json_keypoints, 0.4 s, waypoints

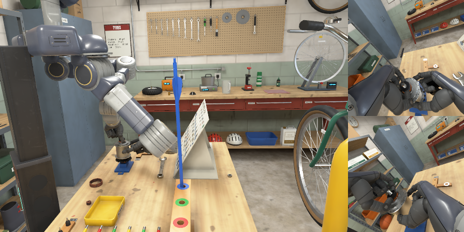R 263 -21 957, -80 52 -29, 54 84 0, 33, tips 15 14 124, 15 80 125, 6 45 63, -10 43 56, -22 42 51. L 252 -13 992, 20 -4 -98, -27 -96 -1, 12, tips 18 -28 106, 18 -65 107, 6 -45 62, -10 -43 56, -22 -42 50. Base. Camera -221 -1005 1393, 60 76 -26, 78 -63 -3
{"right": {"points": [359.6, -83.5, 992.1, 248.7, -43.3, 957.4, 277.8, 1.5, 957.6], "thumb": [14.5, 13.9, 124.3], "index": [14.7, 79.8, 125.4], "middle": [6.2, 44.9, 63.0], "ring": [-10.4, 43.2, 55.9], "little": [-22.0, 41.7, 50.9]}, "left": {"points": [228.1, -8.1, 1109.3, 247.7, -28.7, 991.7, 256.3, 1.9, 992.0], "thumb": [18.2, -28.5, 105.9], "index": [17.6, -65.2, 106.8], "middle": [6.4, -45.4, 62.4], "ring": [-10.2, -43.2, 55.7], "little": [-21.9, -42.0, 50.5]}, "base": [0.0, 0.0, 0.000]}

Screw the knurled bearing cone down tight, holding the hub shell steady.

{"right": {"points": [358.8, -83.1, 991.9, 251.9, -36.9, 957.1, 272.9, -4.4, 957.2], "thumb": [16.0, 42.7, 118.3], "index": [18.1, 50.2, 118.5], "middle": [6.3, 45.0, 63.0], "ring": [-10.8, 42.7, 55.5], "little": [-21.6, 41.7, 50.8]}, "left": {"points": [230.2, 0.2, 1108.7, 245.8, -21.9, 991.4, 257.0, -5.4, 991.5], "thumb": [16.6, -33.1, 103.1], "index": [18.6, -57.9, 104.1], "middle": [6.4, -44.9, 62.6], "ring": [-10.3, -43.5, 55.6], "little": [-21.4, -41.7, 51.1]}, "base": [0.0, -0.1, 0.000]}
